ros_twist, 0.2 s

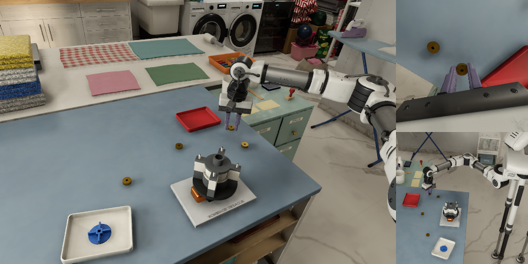R 800 -11 48, -1 0 -100, 54 84 -1, 23. Base. Camera 189 476 582, 70 -40 -60, -45 -89 7

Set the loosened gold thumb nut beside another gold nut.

twist: {linear: {x: 0.006, y: -0.002, z: -0.104}, angular: {x: 0.00, y: 0.03, z: -0.42}}
gripper: {position: 0.000}
cmd_vel: {linear: {x: 0.000, y: 0.000}, angular: {z: 0.00}}
